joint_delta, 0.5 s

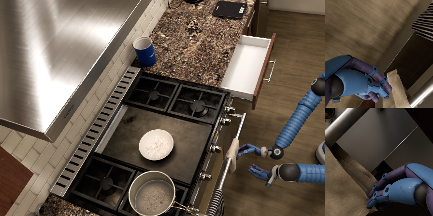R joints 34 7 -43 48 106 58 22, 950 -173 606, 99 14 0, 14 -99 0, 0, tips 15 37 143, 22 49 141, 6 49 142, -10 45 138. L joints 52 11 -37 62 58 -71 147, 970 -3 788, 48 -83 -29, 21 -21 96, 0, tips 14 -42 142, 25 -46 143, 4 -49 144, -10 -46 138. Torso joints 367. Camera 1418 565 2310, -9 -61 -79, -92 36 -17

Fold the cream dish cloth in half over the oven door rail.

R488517494527512505493500t500510499i500496498m500497499r500498500 L500500500499500500500500t499505499i499501499m499502500r500500500
